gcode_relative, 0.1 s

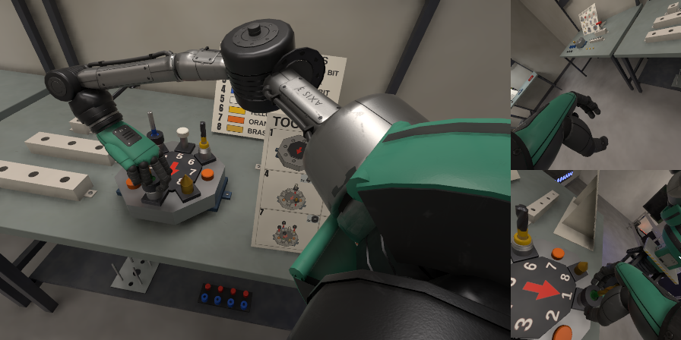R 494 -247 122, 2 0 -100, -97 -25 -2, 42, tips 15 18 125, 24 75 126, 7 75 125, -10 41 66, -21 39 59. L 455 406 291, -1 1 -100, -100 -1 1, 43, tips 15 -17 125, 24 -76 125, 6 -76 125, -10 -41 66, -22 -39 59. Base. Head -51 38. Camera 96 -67 512, 43 -61 -66, -78 -63 8

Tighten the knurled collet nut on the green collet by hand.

T1 G91 G1 X0.0 Y0.0 Z0.0 A0.0 B0.0 C-2.5 S32.7
T1 M100 (thumb) 0.0 -3.4 0.0
